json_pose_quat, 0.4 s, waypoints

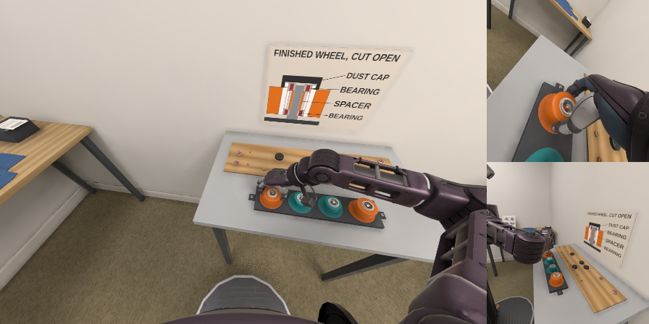R 398 -90 900, 0 0 -100, 42 91 0, 52, tips 13 5 104, 20 70 105, 6 69 105, -9 35 47, -18 35 42. Base. Camera 129 -2 1361, 66 1 -75, 1 -100 0
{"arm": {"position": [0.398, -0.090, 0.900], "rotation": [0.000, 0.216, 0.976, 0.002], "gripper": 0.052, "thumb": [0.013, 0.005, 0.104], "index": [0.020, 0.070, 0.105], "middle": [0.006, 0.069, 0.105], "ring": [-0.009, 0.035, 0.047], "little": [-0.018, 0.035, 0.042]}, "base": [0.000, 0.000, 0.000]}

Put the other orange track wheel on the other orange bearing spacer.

{"arm": {"position": [0.398, -0.090, 0.899], "gripper": 0.062, "thumb": [0.013, -0.001, 0.104], "index": [0.020, 0.076, 0.105], "middle": [0.006, 0.075, 0.105], "ring": [-0.009, 0.036, 0.046], "little": [-0.018, 0.034, 0.043]}}
